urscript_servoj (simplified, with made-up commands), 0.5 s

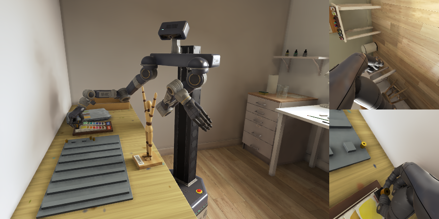R joints 68 53 -71 78 50 -60 -1, 558 -402 50, -1 0 -100, 100 3 -1, 2, tips 17 35 106, 18 59 107, 6 44 65, -9 41 57, -21 41 52. L joints -69 46 81 135 -95 -93 -35, 199 342 186, -70 29 -65, -58 -76 29, 96, tips 15 12 123, 21 -106 124, 4 -106 125, -13 -107 122, -28 -104 102. Torso joints 515. Base. Camera 1057 882 533, -70 -66 -27, -69 72 1
right: servoj([1.1926, 0.9264, -1.2443, 1.3555, 0.8812, -1.0551, -0.0257])
right: rq_move(250)
right: set_thumb([0.017, 0.035, 0.106])
right: set_index([0.018, 0.059, 0.107])
right: set_middle([0.006, 0.044, 0.065])
right: set_ring([-0.009, 0.041, 0.057])
right: set_little([-0.021, 0.041, 0.052])
left: servoj([-1.2008, 0.7953, 1.4092, 2.3571, -1.6648, -1.6298, -0.6165])
left: rq_move(0)
left: set_thumb([0.015, 0.012, 0.123])
left: set_index([0.021, -0.106, 0.124])
left: set_middle([0.004, -0.106, 0.125])
left: set_ring([-0.013, -0.107, 0.122])
left: set_little([-0.028, -0.104, 0.102])
set_torso([0.515])
set_base([0.000, 0.000, 0.0000])

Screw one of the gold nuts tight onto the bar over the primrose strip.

right: servoj([0.9126, 0.8397, -1.1424, 1.3868, 0.1579, -1.5062, 1.1724])
right: rq_move(255)
right: set_thumb([0.018, 0.037, 0.105])
right: set_index([0.018, 0.058, 0.106])
right: set_middle([0.006, 0.045, 0.064])
right: set_ring([-0.011, 0.043, 0.057])
left: servoj([-1.2039, 0.7934, 1.4124, 2.3559, -1.6632, -1.6305, -0.6134])
set_base([0.000, 0.000, -0.0004])
